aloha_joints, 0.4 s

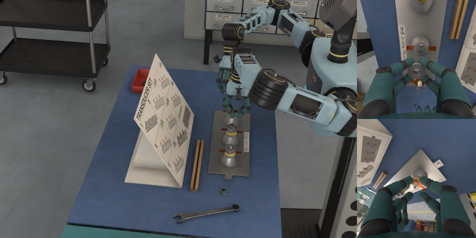R joints 103 73 -97 127 -70 70 11, 386 -164 116, 3 44 -90, -75 -59 -31, 12, tips 19 -14 131, 19 14 131, -19 14 131, -19 -15 131. L joints 115 13 -103 105 -67 78 80, 367 -22 114, 0 2 -100, 99 -11 -1, 8, tips 20 12 129, 19 -12 129, -19 -15 130, -19 15 130. Torso joints 591. Base. Camera 565 1517 1164, 1 -82 -58, -100 -2 2
[2.015, 0.234, -1.806, 1.833, -1.177, 1.365, 1.398, 0.07, 0.020, 0.012, 0.129, 0.019, -0.012, 0.129, -0.019, -0.015, 0.130, -0.019, 0.015, 0.130, 1.800, 1.268, -1.690, 2.219, -1.215, 1.226, 0.190, 0.11, 0.019, -0.014, 0.131, 0.019, 0.014, 0.131, -0.019, 0.014, 0.131, -0.019, -0.015, 0.131, 0.591, 0.000, 0.000, 0.000]

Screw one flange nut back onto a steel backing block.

[1.954, -0.051, -1.793, 1.556, -1.180, 1.353, 1.415, 0.00, 0.019, 0.006, 0.126, 0.019, 0.000, 0.125, -0.019, -0.002, 0.125, -0.019, 0.002, 0.125, 1.767, 1.447, -1.655, 2.296, -1.336, 1.449, -0.873, 0.12, 0.019, -0.015, 0.131, 0.019, 0.014, 0.131, -0.019, 0.014, 0.131, -0.019, -0.015, 0.131, 0.592, 0.000, 0.000, 0.000]
